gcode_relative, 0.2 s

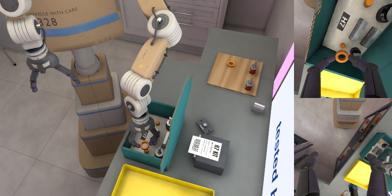R 343 -52 338, 0 0 -100, 0 100 0, 126, tips 0 -74 146, 0 74 147. L 498 213 85, 18 0 -98, 0 100 0, 31, tips 0 21 146, 0 -26 146. Base. Camera 950 209 985, -60 4 -80, 17 98 -7

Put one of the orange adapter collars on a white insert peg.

T2 G91 G1 X-2.1 Y1.8 Z-21.9 A0.0 B0.0 C0.0 S15.5
